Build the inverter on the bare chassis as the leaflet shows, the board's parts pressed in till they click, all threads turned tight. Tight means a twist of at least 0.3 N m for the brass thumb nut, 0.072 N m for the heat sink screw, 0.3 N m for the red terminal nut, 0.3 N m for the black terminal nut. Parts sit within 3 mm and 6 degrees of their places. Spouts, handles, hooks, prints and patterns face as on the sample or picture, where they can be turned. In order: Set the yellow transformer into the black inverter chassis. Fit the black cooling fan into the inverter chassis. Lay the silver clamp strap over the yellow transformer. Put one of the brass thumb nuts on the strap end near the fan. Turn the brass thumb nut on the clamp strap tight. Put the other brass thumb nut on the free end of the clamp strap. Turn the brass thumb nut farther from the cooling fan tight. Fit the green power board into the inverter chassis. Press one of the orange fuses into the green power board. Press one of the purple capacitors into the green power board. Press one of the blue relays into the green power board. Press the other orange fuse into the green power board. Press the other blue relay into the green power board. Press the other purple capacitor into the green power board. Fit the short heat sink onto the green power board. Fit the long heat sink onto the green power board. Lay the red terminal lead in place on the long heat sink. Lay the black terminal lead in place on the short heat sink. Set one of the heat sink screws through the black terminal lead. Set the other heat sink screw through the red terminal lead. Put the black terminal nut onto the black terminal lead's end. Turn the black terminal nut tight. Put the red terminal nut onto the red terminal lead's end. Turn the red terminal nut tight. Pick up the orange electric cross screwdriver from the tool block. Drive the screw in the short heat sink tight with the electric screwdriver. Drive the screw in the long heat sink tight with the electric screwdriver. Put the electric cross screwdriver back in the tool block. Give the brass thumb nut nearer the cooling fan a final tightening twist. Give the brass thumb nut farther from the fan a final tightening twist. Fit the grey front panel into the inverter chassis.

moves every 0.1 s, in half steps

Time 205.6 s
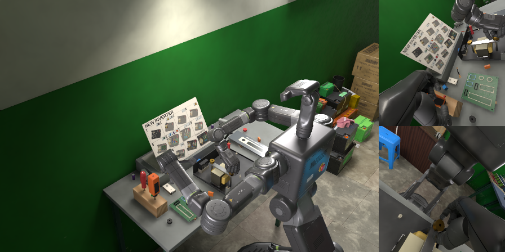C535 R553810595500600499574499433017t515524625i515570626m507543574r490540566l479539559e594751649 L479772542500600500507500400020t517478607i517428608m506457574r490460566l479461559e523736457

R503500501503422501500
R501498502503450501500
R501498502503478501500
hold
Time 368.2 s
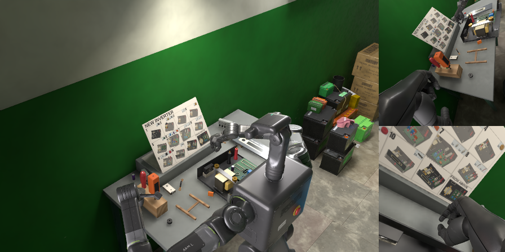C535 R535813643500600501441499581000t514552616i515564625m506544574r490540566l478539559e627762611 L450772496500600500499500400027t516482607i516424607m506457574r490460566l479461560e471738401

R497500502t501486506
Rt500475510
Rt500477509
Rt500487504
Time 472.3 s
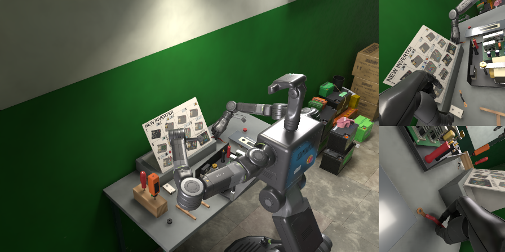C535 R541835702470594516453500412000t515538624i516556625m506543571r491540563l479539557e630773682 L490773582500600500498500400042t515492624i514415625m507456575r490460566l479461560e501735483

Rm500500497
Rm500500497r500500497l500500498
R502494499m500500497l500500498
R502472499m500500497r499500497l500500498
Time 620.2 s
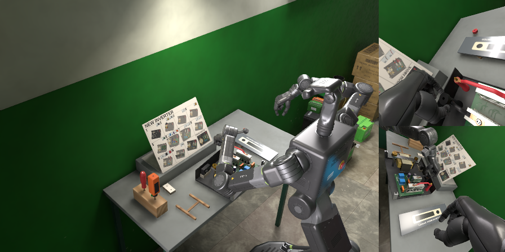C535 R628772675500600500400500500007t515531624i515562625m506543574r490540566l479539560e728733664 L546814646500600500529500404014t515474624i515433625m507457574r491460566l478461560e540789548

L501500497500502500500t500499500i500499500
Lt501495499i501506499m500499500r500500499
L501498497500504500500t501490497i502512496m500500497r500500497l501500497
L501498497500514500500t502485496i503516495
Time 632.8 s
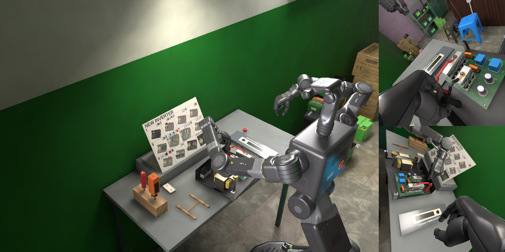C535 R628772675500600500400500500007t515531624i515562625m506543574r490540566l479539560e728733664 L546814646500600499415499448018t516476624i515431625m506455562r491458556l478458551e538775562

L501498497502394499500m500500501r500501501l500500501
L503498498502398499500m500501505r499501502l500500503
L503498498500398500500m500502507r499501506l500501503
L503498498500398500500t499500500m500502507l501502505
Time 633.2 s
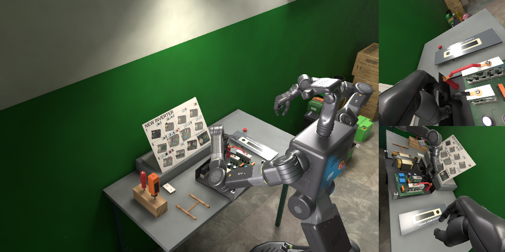C535 R629772676500600500400500500007t515531624i515562625m506543574r490540566l479539560e728733664 L546814646499600499475499403018t516476624i515430625m506457567r490459559l478459553e536783548

L502496499502410499500m500500506l500501503
L499496498502428499500m500500502r500500502
L497498499500456500500m500500502r500500502l500500502
L499498498500482500500m500500502r500500502
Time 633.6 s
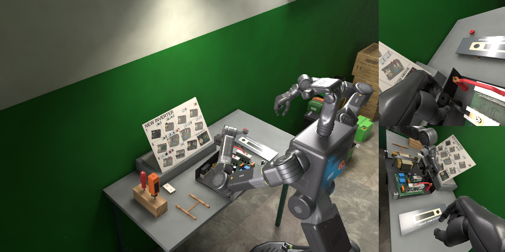C535 R629772676500600500400500500007t515531624i515562625m506543574r490540566l479539560e728733664 L547814646500600500527500404018t515476624i515430625m506457572r490459563l478460556e539787548

Lr500500502
Lr500500502l501500501
L499498498500500500500m500499501
Ll500500501
Ll500501501
L501496497
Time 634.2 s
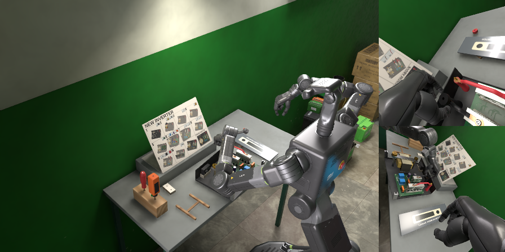C535 R628772675500600500400500500007t515531624i515562625m506543574r490540566l479539560e728733664 L547814646500600500529500404018t515476624i515430625m507457574r490459566l478460559e539788548

hold
hold
L499498498i500499500
Lt500495500i500504500
hold
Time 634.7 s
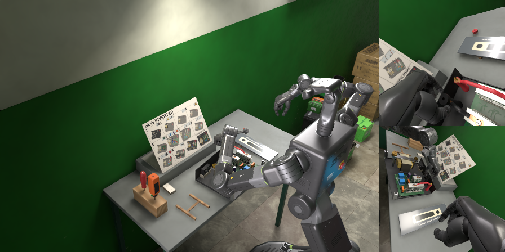C535 R628772676500600500400500500007t515531624i515562625m506543574r490540566l479539560e728733664 L547814646500600500529500404015t515474624i515431625m507457574r490459566l478461559e539787548

L501498497500502500500
Lt500501500i500504500
L499498498500502500500i500504500
L499498498500506500500i500504500
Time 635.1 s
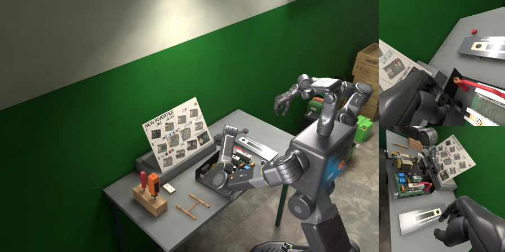C535 R629772676500600500400500500007t515531624i515562625m506543574r490540566l479539560e728733664 L547814646500600500527500404013t515474624i515435625m507457574r490459566l478461559e539787548

L499498498500522500500t501494499i501504499
L500498496500542500500t501489498i501508498m500500497r500500497l501499498
L500498496500568500500t501492498i501505498
L501498497500590500500i501506498m500500497r500500497l501500497
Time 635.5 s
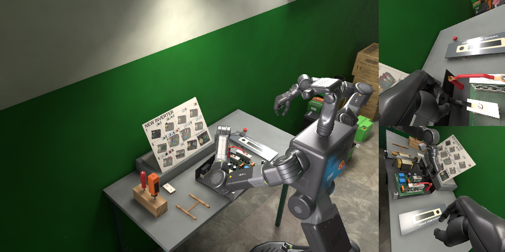C535 R628772675500600500400500500007t515531624i515562625m506543574r490540566l479539560e728733664 L547814646499600499489499401010t517471624i515435625m507456572r490459563l479460557e536784547

L499498498502598499500t498493499i501509498m500500497r500500497l500500498
L499498498502600499500t498492498i502511497m500500497l500500498
L499498498500600500500t497490498i502512497m500500497r500500497l500500498
L502498499500602500500t497489497i502513496m500500497r500500497l501499498
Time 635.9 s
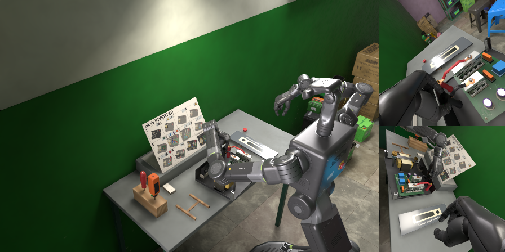C535 R628772676500600500400500500007t515531624i515562625m506543574r490540566l479539560e728733664 L546814646499600499425499434010t518470624i515435625m507456568r490459560l479460555e535777556

L501498497502602499500t496488497i502514496m500500497l500499498
L501498497500496500500t496487496i503516495m500500497r500499497l500499498
Lt495487496i503515496m500500497l500500498
Lt499485495m500499498l500499498
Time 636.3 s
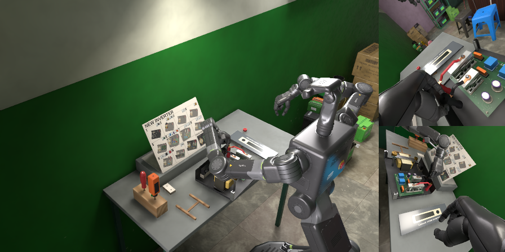C535 R628773676500600500400500500007t515531624i515562625m506543574r490540566l479539560e728733664 L546814647500600499420499441010t512471624i516436625m507456565r490459557l479459552e537775560

Lt503486496m500499498r500499499
hold
Lt504488497
Lt501495499i500506499
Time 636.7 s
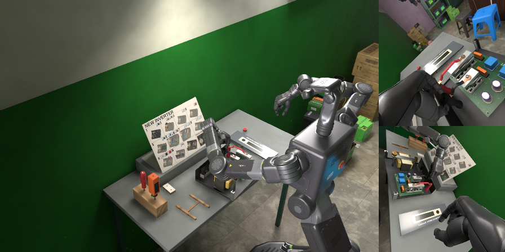C535 R628772676500600500400500500007t515531624i515562625m506543574r490540566l479539560e728733664 L546814647500600499420499440010t512471624i516436625m507455563r490458556l478458551e537775560

L501496494501496502500t499500500i500499500m500500501r500501500
L500496493503490501500t499501500i500498500
L501496494502480499500t500501500i500498500
L500498496502454499500t501502500i500498500
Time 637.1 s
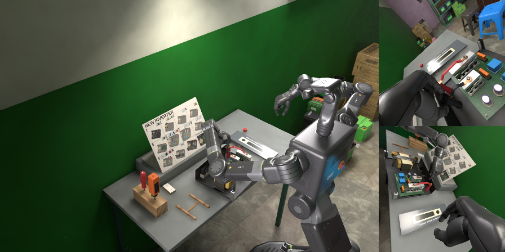C535 R628772675500600500400500500007t515531624i515562625m506543574r490540566l479539560e728733664 L547813646500600500427500431014t511473624i515433626m507455564r490459557l478458551e536776557

L499498498501422502500t501503500i500497500
L501498497500404500500i500498500m500501501r500500501l500501501
L502496496502400499500t502502500m500501505r500501502l501502503
L501498497502412499500m500500506r500501506l501502506
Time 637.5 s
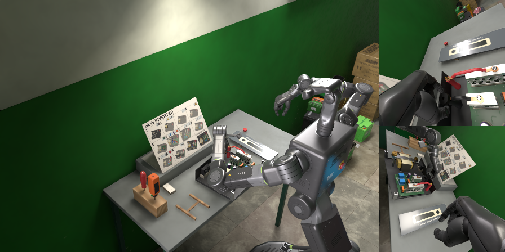C535 R628772675500600500400500500007t515531624i515562625m506543574r490540566l479539560e728733664 L547813646500600500487500401017t513475624i515431626m507456567r491460558l479460553e534782547

L500496500502432499500t503501500m499500506r500501504
L500498500502458499500m499500505r500500503
Lm500501504r500500502l500500502
Lm500500502l500500502
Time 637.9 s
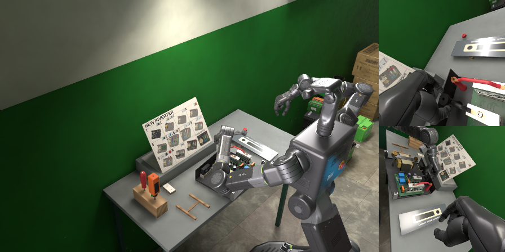C535 R629772676500600500400500500007t515531624i515562625m506543574r490540566l479539560e728733664 L547813646500600501512501401017t515476624i516430626m506457573r491460563l479461558e536785547

Lm500500502r500500502
Lt500499500i499502500r499500503l500500502
Lt500496500i499506500
Li500506500
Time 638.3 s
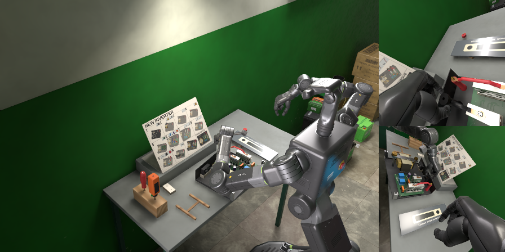C535 R628772675500600500400500500007t515531624i515562625m506543574r490540566l479539560e728733664 L547813646500600501512501401015t515475624i515432626m506457574r490460566l478461560e536785547

Lt500496500i501507500
Lt500496500i500502499
Lt500498500i500505499
Lt502480494i504522492m500500498r500499498l501500498
Lt504465484i507537481m500500497r500500497
Lt506457477i509544473m500500497l501500497
Li508543474m500500497r500500497
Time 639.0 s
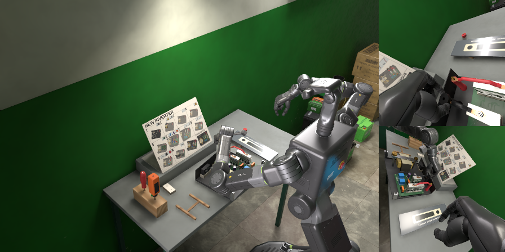C535 R628772676500600500400500500007t515531624i515562625m506543574r490540566l479539560e728733664 L546813646500600501512501401008t515470624i516437625m506457572r490460564l479461558e536785547

Lm500500497r500500497l501500497
Lm500500497r500500497
Li510544473m500500497r500500497l500500498
Lm500500497r500499497l500500498
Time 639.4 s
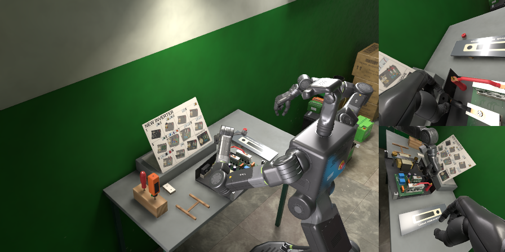C535 R628772675500600500400500500007t515531624i515562625m506543574r490540566l479539560e728733664 L547813646500600501512501401008t515469624i515436625m506456569r490460561l479461555e536785546

L499496498498516501500
L499498498498540501500m500500497r500499498l500499498
L499498498500556500500
L502496499502558499500
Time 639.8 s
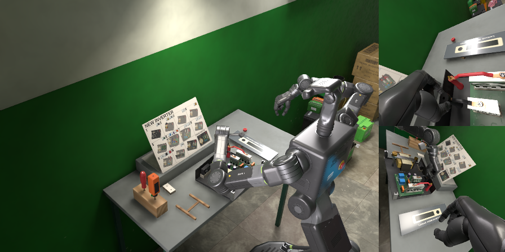C535 R628772675500600500400500500007t515531624i515562625m506543574r490540566l479539560e728733664 L546813646499600500487500401007t520469623i515436625m506456565r490459557l478460553e534782547

L503496498502542499500t500460479i510545473m500499498r500499499l500499499
hold
hold
L506496498500516500500t495461479r500499499l500499499
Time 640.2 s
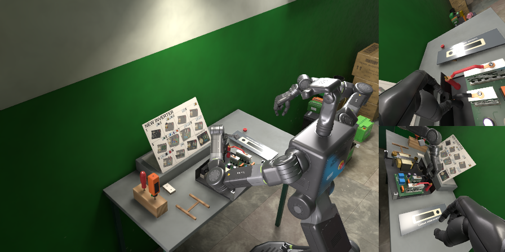C535 R628773676500600500400500500007t515531624i515562625m506543574r490540566l479539560e728733663 L546813646500600501470501405007t523468623i515436625m506455563r490458557l478459552e534781547

L506496498500530500500
L506496498500534500500
L505496497500534500500
L507496496499522498500t494461479i510546472r499499500
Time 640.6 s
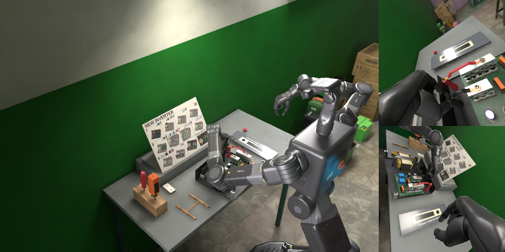C535 R628772676500600500400500500007t515531624i515562625m506543574r490540566l479539560e728733663 L546813646500600501450501414007t523468623i515436625m507455563r490458556l478458551e534779550

hold
Lt493461479
hold
L501498497500500500500
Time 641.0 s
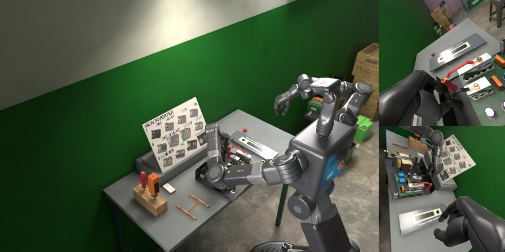C535 R628772676500600500400500500007t515531624i515562625m506543574r490540566l479539560e728733663 L546813646500600501447501415007t523468623i515436625m507455563r490457556l478458551e534779551

Lt492461479i510547471
hold
hold
L499498498500500500500t491461479i509547471
